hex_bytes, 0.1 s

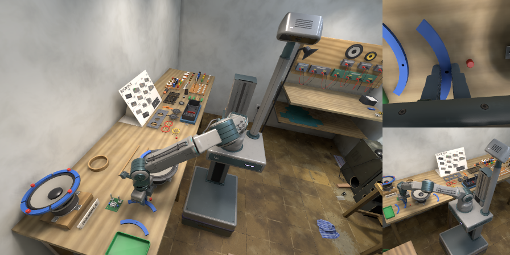R -139 791 437, 0 100 -1, 26 1 96, 14. Base. Camera 848, 6 62 79, 99 -10 0

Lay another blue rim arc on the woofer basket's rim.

7F78186D8800800800FEE800800800
